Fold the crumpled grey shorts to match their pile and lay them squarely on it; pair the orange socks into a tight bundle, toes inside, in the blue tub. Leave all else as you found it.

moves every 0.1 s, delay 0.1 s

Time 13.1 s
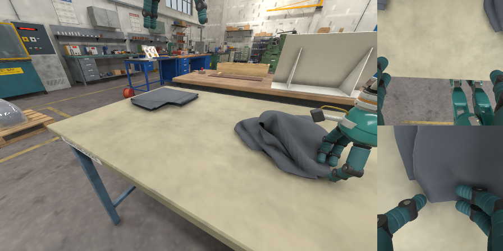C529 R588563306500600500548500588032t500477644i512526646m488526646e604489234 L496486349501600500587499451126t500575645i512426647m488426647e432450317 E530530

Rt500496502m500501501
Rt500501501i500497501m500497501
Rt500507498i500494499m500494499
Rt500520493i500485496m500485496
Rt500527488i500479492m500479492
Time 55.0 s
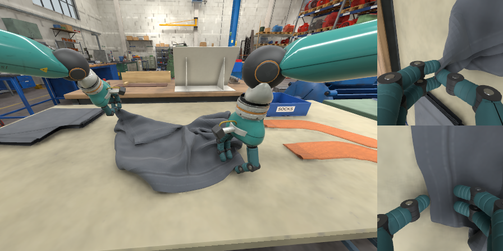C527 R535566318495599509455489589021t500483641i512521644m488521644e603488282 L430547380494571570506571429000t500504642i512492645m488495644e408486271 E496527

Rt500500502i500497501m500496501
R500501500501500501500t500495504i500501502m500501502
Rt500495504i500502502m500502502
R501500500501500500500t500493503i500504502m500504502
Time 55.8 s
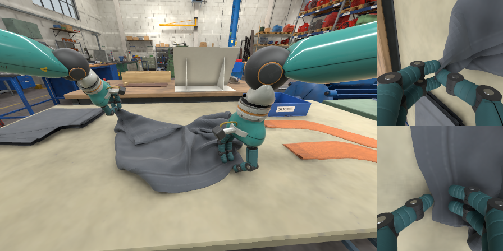C527 R535566319494599512455487588019t500483644i512519646m488518646e604489281 L430547380494571570506571430000t500504642i512492645m488495644e408486271 E496527

Rt500520491i500482493m500483493
R500502500t500526486i500478490m500478490
Rt500520489i500482493m500482493
R500501500501500501500t500515492
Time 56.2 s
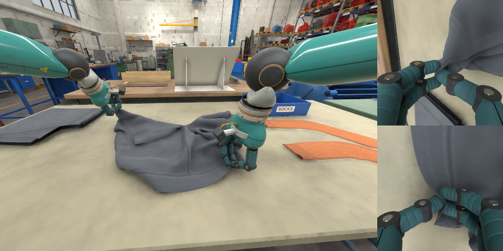C527 R535566319494599513455486588000t500496639i512507642m488507642e604489281 L430547380494571570506571430000t500504642i512492645m488495644e408486271 E496527

Rt500515492m500486495
Rt500516491i500486494m500485494
R500501500t500517491i500485494m500485493
Ri500485493
Ri500485493m500484492
Rt500518489i500484492m500483492
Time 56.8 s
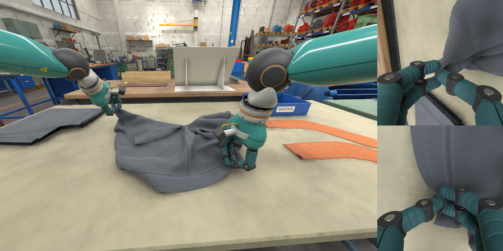C527 R535566318493599514455485588000t500497640i512506643m488506644e605489281 L430547380494571570506571430000t500504642i512492645m488495644e408486271 E496527

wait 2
L501487494499500500500
R501500500 L501474487497500500500
R501499500 L501466484497500500500
R500499500 L501468483496500500500
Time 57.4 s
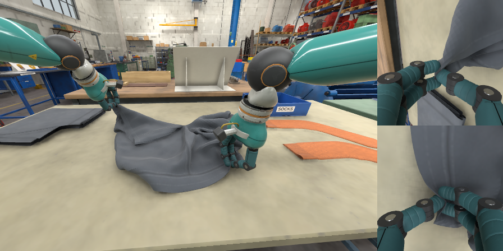C527 R535566318493599514455485588000t500497640i512506643m488506644e605489280 L430540376494572569506569428000t500504642i512492645m488495644e405482270 E496527

Ri500484492 L501468484496500500500
R500498500 L501468485497500500500
R500498500m500483491 L501469484497500500500
R500498500t500519489i500484492 L501469484496500500500
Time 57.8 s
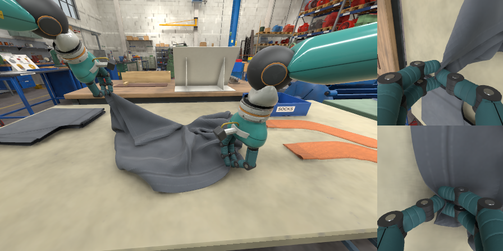C527 R535565318493599513455485588000t500497640i512505643m488506644e605489280 L431526369494575565507566425000t500504642i512492645m488495644e399473266 E496527

R500498500 L501469484496500500500
R500498500 L501468484496500499500
Rt500519488i500483491m500482491 L499470482497500499500
L497473480497500500500
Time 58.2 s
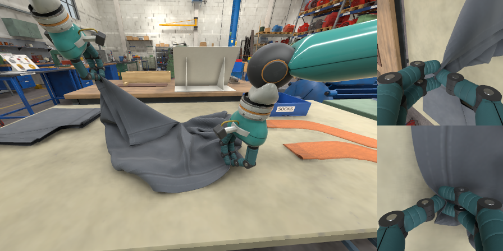C527 R535565318493599514455485588000t500498641i512506644m488506644e605488281 L432512362495579561507562422000t500504642i512492645m488495644e395465263 E496527

L496473480497500500500
L496472479497500500500
L497473479
L497473479498500500500
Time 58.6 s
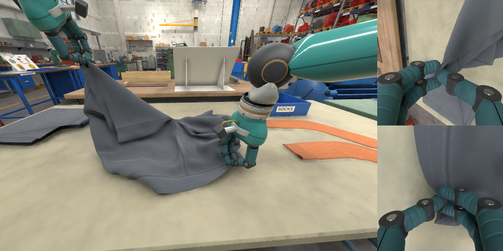C527 R535565318493599514455485588000t500498641i512506644m488506644e605488281 L430501353495581559507559419000t500504642i512492645m488495644e390458258 E496527

L496473479497500500500
L496473479497500500500
L497473479497500500500
L497472479497500500500
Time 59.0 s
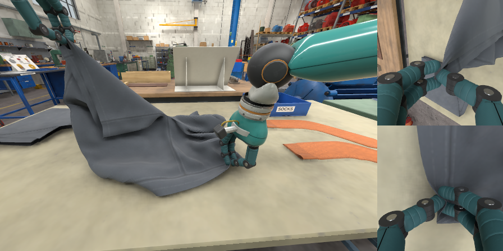C527 R535565318493599513455485588000t500498641i512506644m488506644e605488281 L429489343495583556507556418000t500504642i512492645m488495644e387452253 E496527

L497473479497500499500
L496474479497500499500
L495476479498500500500
L494480480498500500500
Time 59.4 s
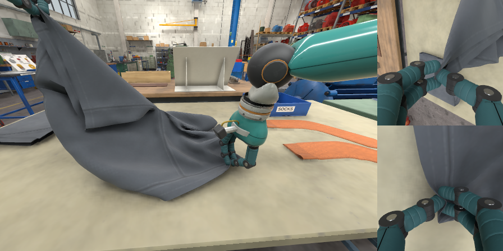C527 R535565318493599514455485588000t500498641i512506644m488506644e605488281 L428478334496585553507553415000t500503642i512492645m488495644e385447247 E496527

L493481480498500500500
L493481480498500500500
L494481480498500500500
L493481480498500500500
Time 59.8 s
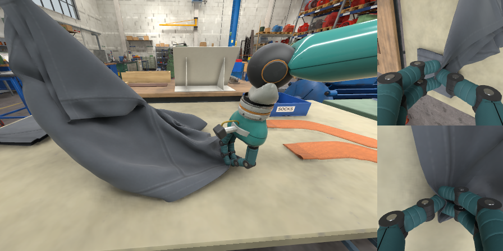C527 R535565318493599513455485588000t500498641i512506644m488506644e605488281 L425470325496586551507551414000t500503642i512492645m488495644e382444242 E496527

L493481480497500500500
L493480480
L493481480498500500500
L494483482498500500500e498492489
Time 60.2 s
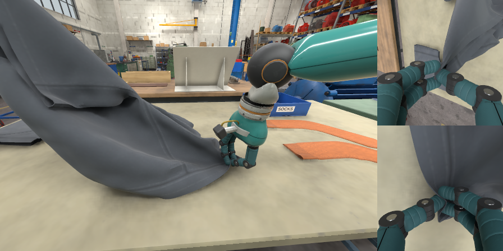C527 R534565318493599513455485588000t500498641i512506644m488506644e605488281 L422462317496587548507549413000t500503642i512492645m488495644e380441236 E496527

L496489489e499493492
R501500500 L498496496
hold
L500498500
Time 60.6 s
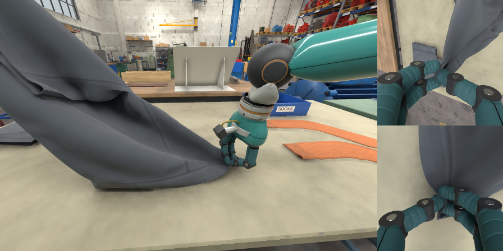C527 R535564318493599513455485588000t500498641i512506644m488506644e605488281 L421458313496588547507547412000t500503642i512492645m488495644e380438233 E496527

R500500500
hold
hold
hold
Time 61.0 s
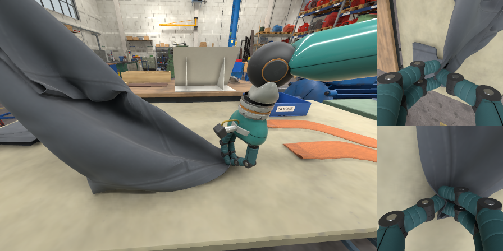C527 R535564318493599514455485588000t500498641i512506644m488506644e605488281 L421458313496588547507547412000t500503642i512492645m488495644e380438233 E496527

hold
L499500510501500500500
L499500520502500500500
L498500525503500500500
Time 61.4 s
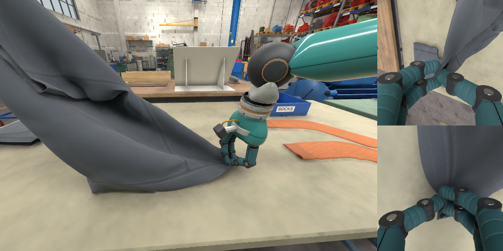C527 R535564318493599514455485588000t500498641i512506644m488506644e605488281 L421458315496588548507548413000t500503642i512492645m488495644e380438234 E496527

L498499525503500500500
L498499524503500500500
L498500524503500500500
L498500524504500501500
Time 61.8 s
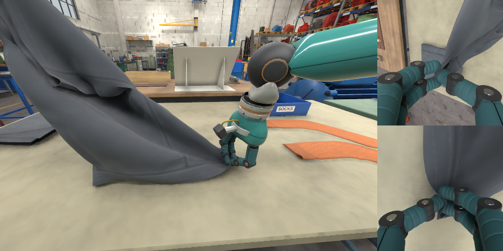C527 R535564318493599514455485588000t500498641i512506644m488506644e605488281 L420458326496586551507551414000t500503642i512492645m488495644e383439240 E496527

L498501524504500501500
L499503524504500500500
L499506525504500500500
L500508526504500500500
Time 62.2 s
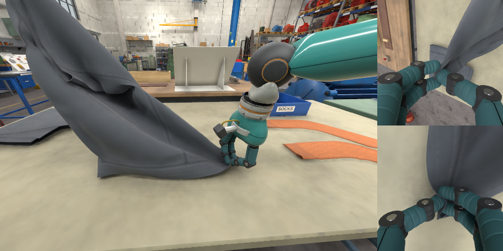C527 R535564318493599514455485588000t500498641i512506644m488506644e605488281 L419459337495583555507556417000t500503642i512492645m488495644e386441245 E496527

L499509526505500500500
L499508525505500500500
L499508525504500501500
L500509525504500501500
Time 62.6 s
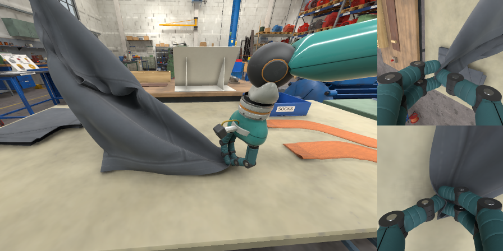C527 R535564318493599514455485588000t500498641i512506644m488506644e605488281 L418463348495580560507560421000t500503642i512492645m488495644e388443251 E496527

L500509525505500500500
L500511523505500500500
L501513522504500500500
L502515521504500500500
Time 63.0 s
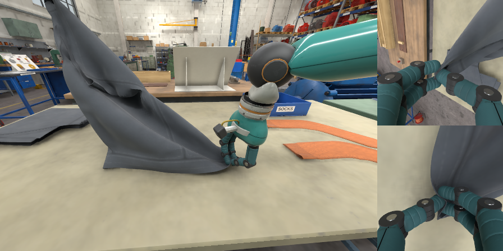C527 R535564318493599514455485588000t500498641i512506644m488506644e605488281 L418467359494576565507565424000t500503642i512492645m488495644e392447256 E496527

L502515521504500500500
L502515520504500501500
L502514520504500501500
L503515520505500500500
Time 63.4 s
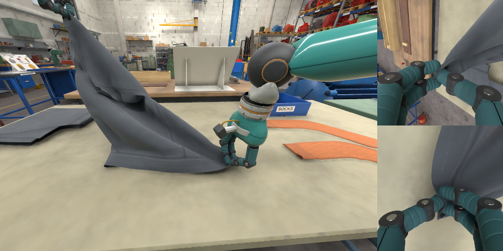C527 R535564318493599513455485588000t500498641i512506644m488506644e605488281 L419474368494572569506569428000t500503642i512492645m488495644e395451260 E496527

L502516520504500500500
L502515520504500500500
L502515520504500500500
L502520516504500500500
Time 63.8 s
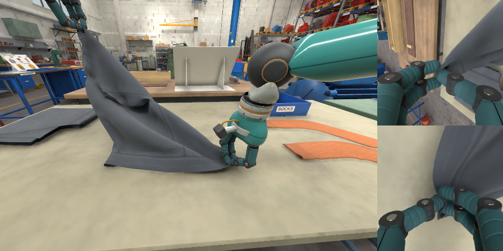C527 R535564318493599514455485588000t500498641i512506644m488506644e605488281 L420480377494568573506573432000t500503642i512492645m488495644e398455265 E496527

L502525511503500500500
L502527508503500500500
L503527508503500500500
L502527508
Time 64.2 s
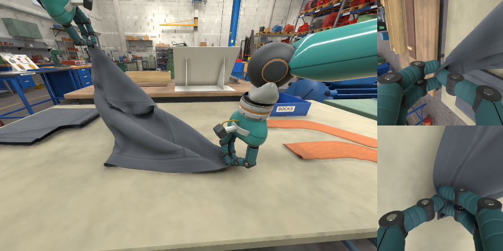C527 R535564318493599513455485588000t500498641i512506644m488506644e605488281 L421491382494565576506576435000t500503642i512492645m488495644e400461267 E496527

L502528509503500501500
L503528509
L503528508502500500500
L502529504
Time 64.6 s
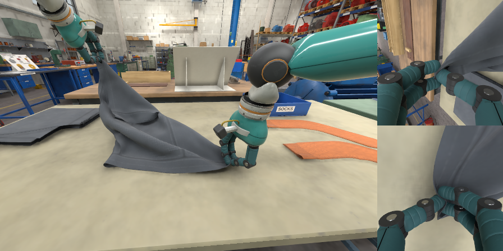C527 R535564318493599513455485588000t500498641i512506644m488506644e605488281 L422503386493563578505578438000t500503642i512492645m488495644e402467269 E496527

L501530500
L502530499
L503530499
L502531499499500500500
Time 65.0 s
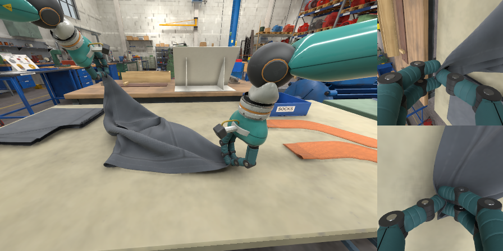C527 R535564318493599514455485588000t500498641i512506644m488506644e605488281 L423516386493562578505578438000t500503642i512492645m488495644e403473270 E496527

L502531499
L502531499
L502531499499500500500
L502530499
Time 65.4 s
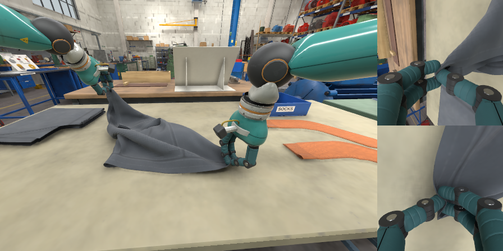C527 R535564318493599513455485588000t500498641i512506644m488506644e605488281 L423529386493563577505578437000t500503642i512492645m488495644e405480270 E496527

L502531499499500500500
L502531499
L502529499
L501517499
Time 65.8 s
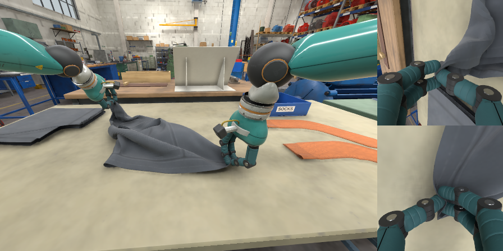C527 R535564318493599513455485588000t500498641i512506644m488506644e605488281 L424543386493564576505577436000t500503642i512492645m488495644e408486271 E496527

hold
L500500500
hold
L501500500499500500500
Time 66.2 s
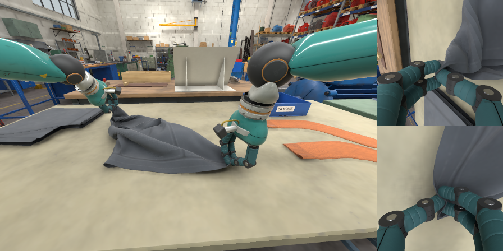C527 R535564319493599514455485588000t500498641i512506644m488506644e605488281 L424546385493564577505577436000t500503642i512492645m488495644e409489271 E496527

hold
L500500500499500499500t500481488i500518491m500515492
L500503500497500499500t500495496i500505497m500502498
L501505501495500500500t500516502i500487501m500484502
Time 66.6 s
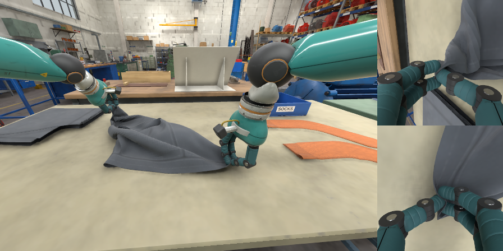C527 R535564318493599513455485588000t500498641i512506644m488506644e605488281 L424546385493565575506576435000t500504642i512492645m488495644e409489271 E496527

L501505501494500500500t500527504i500478502m500475503
L500505501493500500500t500530504i500476502m500474503
L501505501493500500500t500518502i500485501m500485501
L500503501494500499500t500503500i500497500m500497500
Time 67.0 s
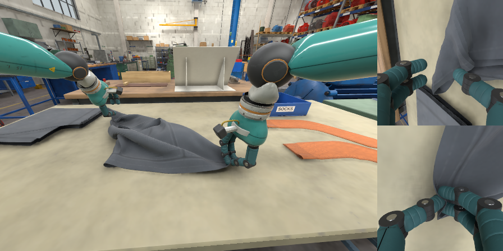C527 R535564318493599513455485588000t500498641i512506644m488506644e605488281 L425548386494572569506569428040t500529645i512472647m488472647e413488273 E496527

L499499502494500499500t500505500i500494500m500494500
L497494503493500500500t500507500i500492500m500492500
L498493504493500500500i500492500
L498490501493500500500
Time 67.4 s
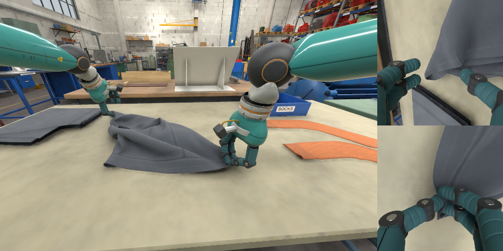C527 R535564318493599514455485588000t500498641i512506644m488506644e605488281 L424547386495578562507562422054t500536645i512465647m488465647e420487277 E496527

L499482495492500499500
L499473491491500499500
L499470489491500500500
L500471489491500500500
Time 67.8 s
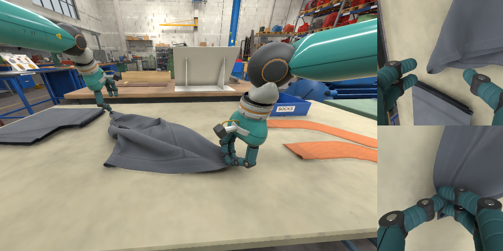C527 R535564319493599514455485588000t500498641i512506644m488506644e605488281 L424539384496585552507552415059t500539645i512462646m488462647e424482279 E496527

L500470489491500499500
L502475486492500499500
L508487479493500500500
L514499472494501500500
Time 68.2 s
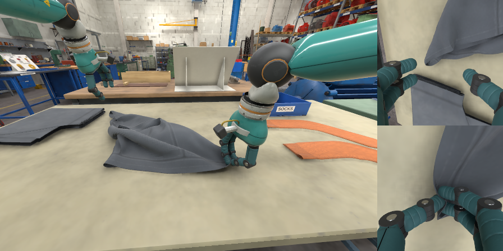C527 R535564318493599513455485588000t500498641i512506644m488506644e605488281 L425528378497591542508542409059t500539645i512462646m488462647e423474279 E496527

L517503467494502500500
L518504463493503500500
L520503462492503499500
L520504462492502499500
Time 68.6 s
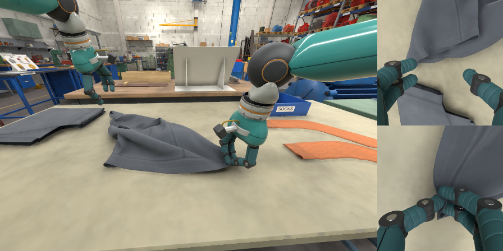C527 R535564318493599513455485588000t500498641i512506644m488506644e605488281 L432529363498594533504533406059t500539645i512462646m488462647e410472274 E496527

L521504462492502499500
L521504462492502500500
L521503462493502500500
L520504463493503499500
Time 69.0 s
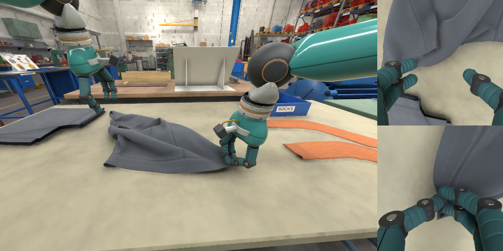C527 R535564318493599513455485588000t500498641i512506644m488506644e605488281 L442531347499597523502523403059t500539645i512462646m488462647e404471270 E496527

L518510465493503499500
L516518468494503500500
L515523470495504500500e496505496
L515523470496504500500
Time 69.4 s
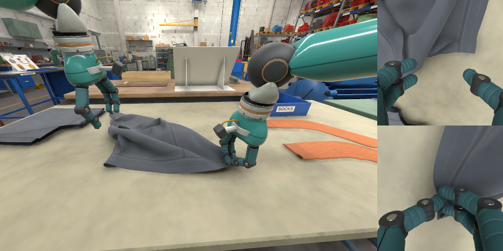C527 R535564318493599513455485588000t500498641i512506644m488506644e605488281 L449537332500599515497515401059t500539645i512462646m488462647e400472268 E496527

L514522469496504500500
L514523470496504500500
L510515480497503500500
hold
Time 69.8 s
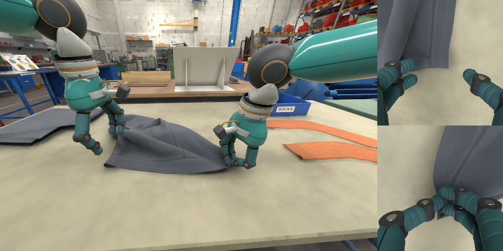C527 R535565318493599513455485588000t500498641i512506644m488506644e605488281 L455546320500600509491509401059t500539645i512462646m488462647e399475266 E496527

L500501499
hold
hold
L499508502500498500500
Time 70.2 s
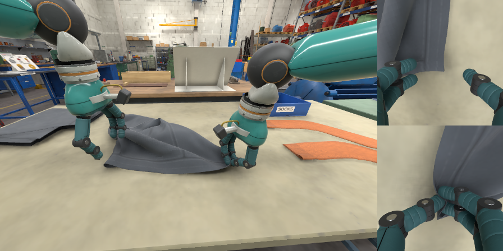C527 R535565318493599514455485588000t500498641i512506644m488506644e605488281 L456547319500600509491509401059t500539645i512462646m488462647e399476266 E496527

L498520504500496500500
L498527505500496500500
L498527505500496500500
L498521504500497500500
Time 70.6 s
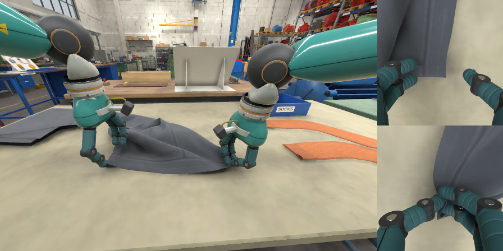C527 R535565318493599513455485588000t500498641i512506644m488506644e605488280 L455555320500600508496508400059t500539645i512462646m488462647e400480267 E496527

L500514502
L500509501
L501508500
L501508501
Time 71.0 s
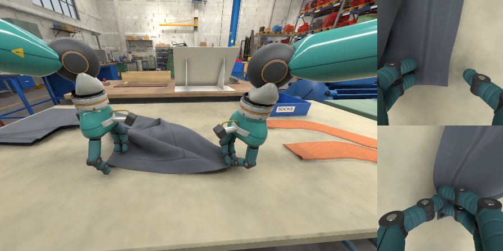C527 R535565318493599514455485588000t500498641i512506644m488506644e605488281 L454561321500600508498508400059t500539645i512462646m488462647e401484267 E496527

L500508501
L500506500
hold
hold
Lt500499500i500501500m500501500
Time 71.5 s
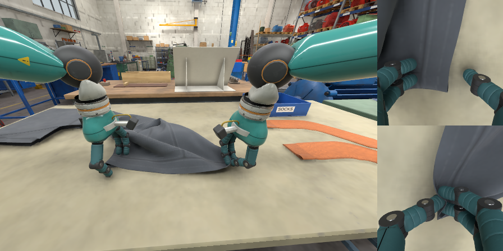C527 R535565318493599514455485588000t500498641i512506644m488506644e605488281 L455564322500600508498508400059t500539645i512462646m488462647e402485267 E496527

L500502500501500500500t500493499i500506499m500506499
Lt500483497i500513498m500514498
Lt500478495i500516497m500516497
L499502500501500500500t500473492i500521495m500521495
L500501500502500500500t500478492i500520495m500520495
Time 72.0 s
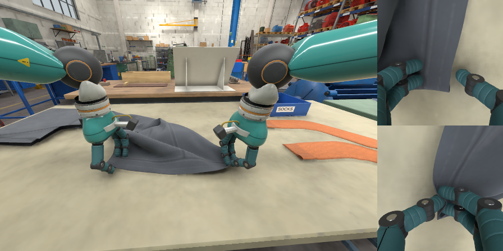C527 R535565318493599513455485588000t500498641i512506644m488506644e605488281 L455564322500600509498509400035t500525643i512473645m488473645e402485267 E496527

Lt500487497i500513498m500514498
Lt500497501i500506500m500507500
Lt500503505i500501503m500501502
L500501500501500500500t500504504i500499502m500499502
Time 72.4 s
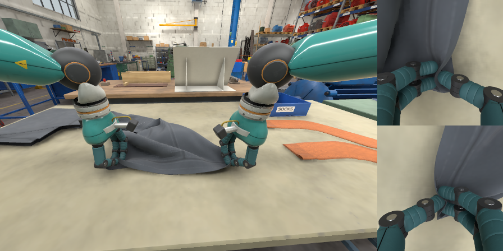C527 R535565318493599514455485588000t500498641i512506644m488506644e605488281 L455564322500599510498510401000t500506638i512489642m488489642e402485267 E496527

Lt500505504i500497502m500497502
Lt500508504i500494503m500494503
L500501500501500500500t500510504i500493503m500494503
Lt500506504i500498503m500498503
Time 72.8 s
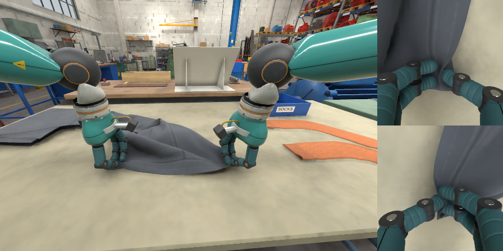C527 R535565319493599514455485588000t500498641i512506644m488506644e605488281 L455564322500599511498511401006t500511642i512487644m488487644e401485267 E496527

Lt500497500i500503499m500503499
L499503498500500500500t500487495i500512496m500512496
Lt500477488i500521491m500521491
L500503500t500477486i500521490m500521490
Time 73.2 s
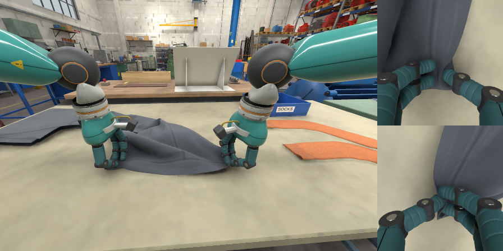C527 R535565318493599513455485588000t500498641i512506644m488506644e605488281 L455564322500599513498513401004t500509643i512488645m488488645e401485267 E496527

L500502500501500500500t500480488
Lm500517492
hold
Li500518492
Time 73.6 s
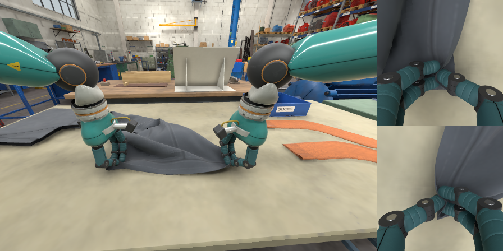C527 R535565318493599513455485588000t500498641i512506644m488506644e605488281 L455564322500599514498514401000t500504641i512492644m488492644e401485266 E496527

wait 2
Lt500483490i500515493m500514493
L499501499t500497498i500504498m500503498
L499500499t500513503i500491501m500490502
L500499500t500518504i500486502m500485502
Lt500520505i500484503m500484503
L500498500t500513503i500490502
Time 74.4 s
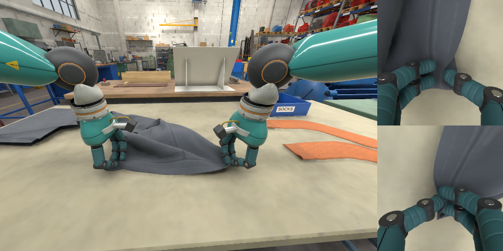C527 R535565318493599514455485588000t500498641i512506644m488506644e605488281 L455564322500599514498514401015t500515643i512484645m488484645e400485266 E496527

L500499497t500519502i500489501m500489501
L500499496t500519501i500492500m500492500
L500498496t500518501m500493500
L500497496500499500500t500513500m500495500
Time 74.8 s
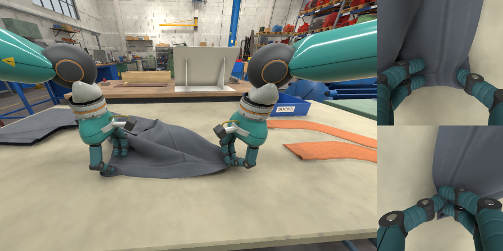C527 R535565318493599514455485588000t500498641i512506644m488506644e605488280 L455563321500599514498514401043t500532645i512472647m488472647e400485266 E496527

L500493496498493500500
L499488497497487499500t500495499i500505499m500504499
L499485498496484499500t500479496i500513497m500514497
L499485498496484500500t500497500i500499500m500501500
